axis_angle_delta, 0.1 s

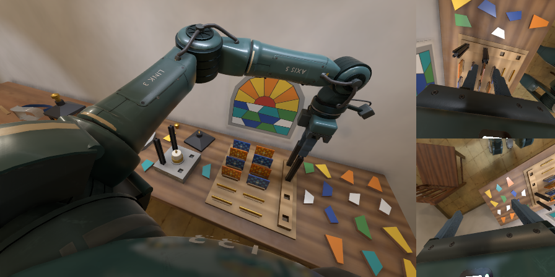R 373 -304 393, 0 0 -100, 0 100 0, 110. L 522 41 186, -1 0 -100, -96 -28 1, 34. Base. Head 39 42. Camera 94 52 519, 57 47 -67, 63 -78 0

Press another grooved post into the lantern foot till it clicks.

right position: 0.0 0.1 0.0
left position: 0.3 -0.6 -1.2; rotation: -0.36 -0.93 0.05 0.4
base: 0.0 0.0 0.0
